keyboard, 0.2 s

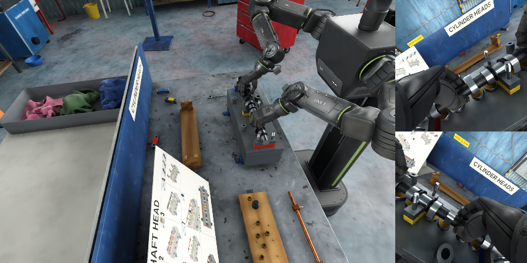R 168 618 779, -5 98 -20, -99 -7 -10, 13, tips 13 27 104, 19 54 105, 5 52 106, -9 36 47, -18 36 42. L 181 623 604, -10 97 21, 99 8 9, 8, tips 13 -26 104, 20 -48 105, 5 -45 105, -9 -37 48, -18 -34 43. Base. Camera 773, -6 73 68, 100 9 0

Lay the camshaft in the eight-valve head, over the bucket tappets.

R> r3 s1 x13 L> a1 r3 w1 x8
